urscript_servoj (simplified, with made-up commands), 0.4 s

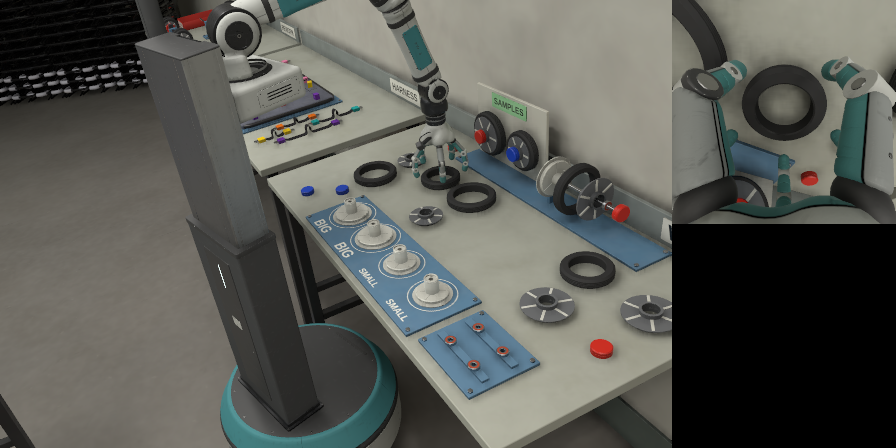R joints 18 72 89 0 19 -68, 553 -160 51, 0 0 -100, 63 77 0, 134, tips 0 -75 147, 72 -23 146, 44 61 146, -45 61 146, -71 -23 147. Torso joints 932. Base. Camera -636 -1384 957, 46 72 -53, 77 -61 -17
servoj([0.3134, 1.2520, 1.5556, -0.0058, 0.3340, -1.1925])
rq_move(38)
set_thumb([0.000, -0.075, 0.147])
set_index([0.072, -0.023, 0.146])
set_middle([0.044, 0.061, 0.146])
set_ring([-0.045, 0.061, 0.146])
set_little([-0.071, -0.023, 0.147])
set_torso([0.932])
set_base([0.000, 0.000, 0.0000])

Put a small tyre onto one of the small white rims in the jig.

servoj([0.3138, 1.2733, 1.5367, -0.0059, 0.3313, -1.1927])
set_ring([-0.044, 0.061, 0.146])
